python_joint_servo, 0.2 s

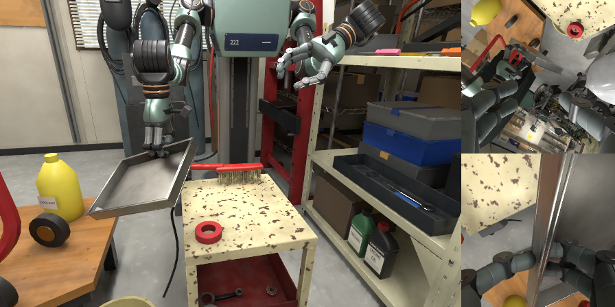R joints 42 15 61 12 -104 16, 614 -367 171, 0 0 -100, 92 -39 0, 0, tips 0 -11 130, 12 7 132, -12 6 132. L joints 46 -12 71 46 -96 -118, 637 -49 361, 10 -83 -55, 80 40 -45, 45, tips 0 32 145, 12 -30 147, -12 -30 147. Torso joints 540. Camera 1232 -324 412, -91 20 -37, 21 98 1
right.servo_j([0.736, 0.261, 1.069, 0.202, -1.811, 0.273])
right.gripper.move(0.000)
right.move_thumb(0.000, -0.011, 0.130)
right.move_index(0.012, 0.007, 0.132)
right.move_middle(-0.012, 0.006, 0.132)
left.servo_j([0.805, -0.207, 1.241, 0.803, -1.680, -2.066])
left.gripper.move(0.045)
left.move_thumb(0.000, 0.032, 0.145)
left.move_index(0.012, -0.030, 0.147)
left.move_middle(-0.012, -0.030, 0.147)
torso.move(0.540)

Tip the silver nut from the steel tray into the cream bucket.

right.servo_j([0.779, 0.282, 1.019, 0.232, -1.792, 0.421])
right.move_thumb(0.000, 0.003, 0.120)
right.move_index(0.012, -0.006, 0.123)
right.move_middle(-0.012, -0.008, 0.120)
left.servo_j([0.804, -0.207, 1.242, 0.804, -1.680, -2.066])
